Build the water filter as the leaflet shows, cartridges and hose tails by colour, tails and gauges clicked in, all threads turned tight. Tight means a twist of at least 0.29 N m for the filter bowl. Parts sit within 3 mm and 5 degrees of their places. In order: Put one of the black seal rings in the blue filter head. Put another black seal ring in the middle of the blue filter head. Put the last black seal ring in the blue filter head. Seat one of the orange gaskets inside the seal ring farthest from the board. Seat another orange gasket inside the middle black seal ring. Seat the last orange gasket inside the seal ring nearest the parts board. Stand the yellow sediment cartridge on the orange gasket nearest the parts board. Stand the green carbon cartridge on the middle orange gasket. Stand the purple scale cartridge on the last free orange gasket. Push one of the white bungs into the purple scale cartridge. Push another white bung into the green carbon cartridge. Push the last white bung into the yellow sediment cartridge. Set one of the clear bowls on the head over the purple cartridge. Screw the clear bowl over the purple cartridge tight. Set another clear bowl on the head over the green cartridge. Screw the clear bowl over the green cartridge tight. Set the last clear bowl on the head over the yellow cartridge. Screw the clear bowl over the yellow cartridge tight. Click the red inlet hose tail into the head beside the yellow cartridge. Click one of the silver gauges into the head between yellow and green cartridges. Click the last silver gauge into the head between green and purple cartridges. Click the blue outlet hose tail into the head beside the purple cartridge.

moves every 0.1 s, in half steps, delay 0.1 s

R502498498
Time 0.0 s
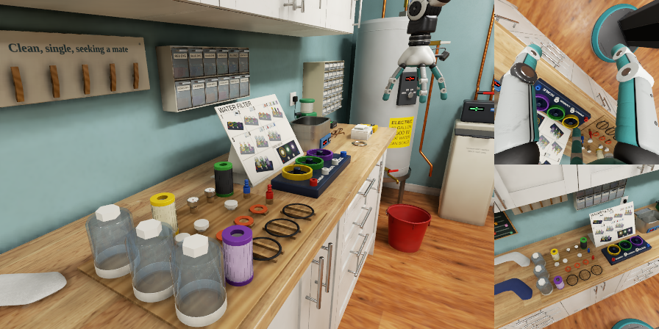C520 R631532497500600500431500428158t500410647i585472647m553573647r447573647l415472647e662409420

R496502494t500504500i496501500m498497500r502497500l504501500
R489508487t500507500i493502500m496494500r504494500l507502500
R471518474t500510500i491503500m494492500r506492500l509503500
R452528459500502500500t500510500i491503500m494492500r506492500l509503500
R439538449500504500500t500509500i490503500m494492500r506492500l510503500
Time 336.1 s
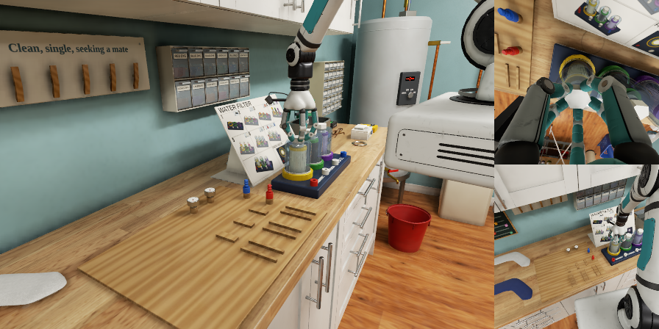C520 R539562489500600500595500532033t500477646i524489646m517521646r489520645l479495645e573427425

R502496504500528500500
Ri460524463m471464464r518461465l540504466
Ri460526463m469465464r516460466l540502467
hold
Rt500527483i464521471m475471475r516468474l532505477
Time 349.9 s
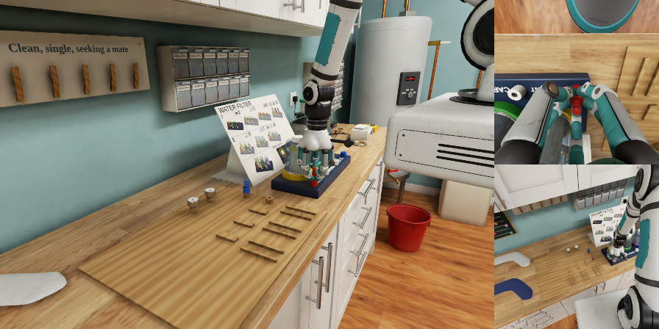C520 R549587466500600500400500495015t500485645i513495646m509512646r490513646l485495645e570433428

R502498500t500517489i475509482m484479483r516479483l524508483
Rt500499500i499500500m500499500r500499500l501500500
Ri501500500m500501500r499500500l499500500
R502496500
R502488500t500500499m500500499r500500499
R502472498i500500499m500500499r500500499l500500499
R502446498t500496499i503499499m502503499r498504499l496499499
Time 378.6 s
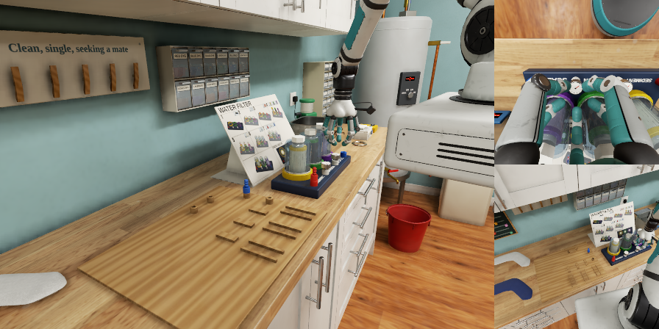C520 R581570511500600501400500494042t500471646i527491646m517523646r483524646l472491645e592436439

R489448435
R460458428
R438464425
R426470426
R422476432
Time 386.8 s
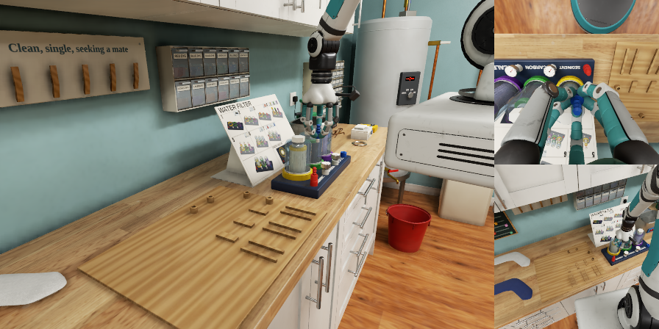C520 R554555476499600500400499494015t500486645i515495646m509513645r491512645l486495646e582417413

R591496557
R587500563
R585504567
R578508572
R574514576
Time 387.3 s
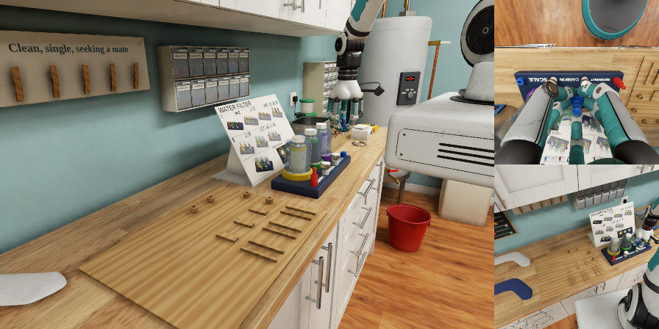C520 R578555493500600500400500494015t500486645i515495646m509513645r491512645l486495646e591420421

R566520580
R558526583
R543534586
R529544588
R515550587
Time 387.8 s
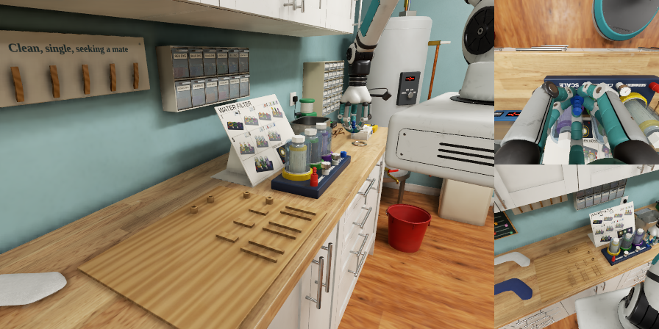C520 R594563517500600499400500494015t500486645i515495646m509513645r491512645l486495646e598433437

R506552580
R498548566
R493540552
R492526534i457514457r524466462l543514456
R495514520
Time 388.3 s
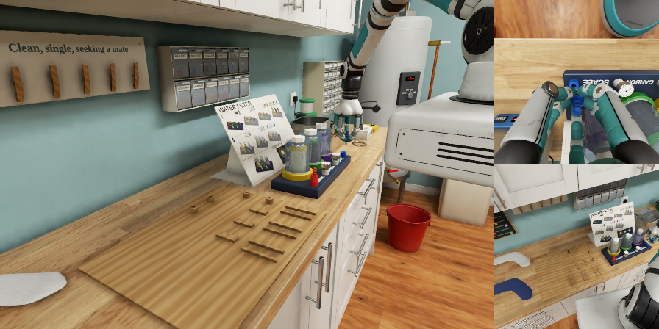C520 R594576536500600499400500494015t500486645i515495646m509513645r491512645l486495646e598454452

R498504508
hold
hold
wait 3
R498498494
R496498494
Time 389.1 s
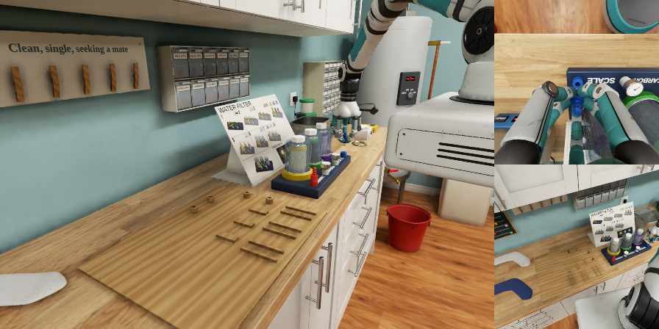C520 R594578538500600500400500494015t500486645i515495646m509513645r491513645l486495646e598458453

hold
hold
hold
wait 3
R502508498
R502522498
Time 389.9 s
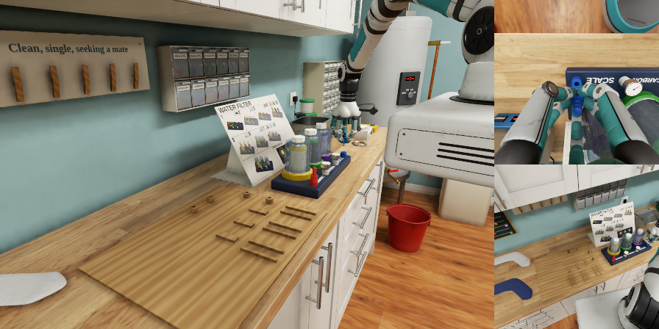C520 R594578538500600500400500494015t500486645i515495646m509513645r491513645l486495646e598458453

R502526498
R500524498
R500520496
R500514496
R500504498
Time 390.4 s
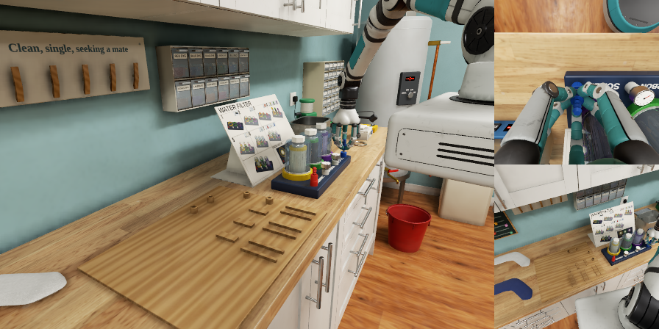C520 R594585538500600500400500494015t500486645i515495646m509513645r491513645l486495646e598462455

hold
Rt499528478i457513456m475465460l543515455
hold
R500500498
R500508498
R500516496
R500520496
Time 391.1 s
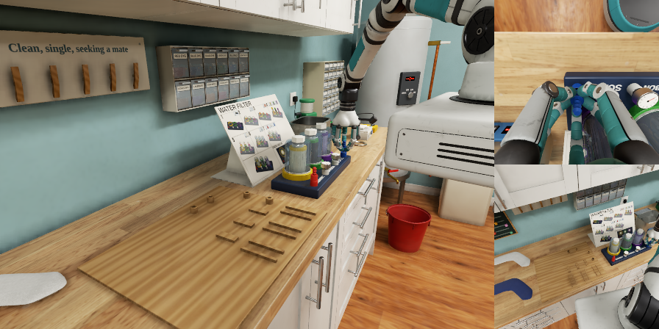C520 R594587538500600500400500494015t500486645i515495646m509513645r491513645l486496646e598463455

R500522496
R500528498t500529476i458514458r524466460l542514457
R500532498
hold
hold
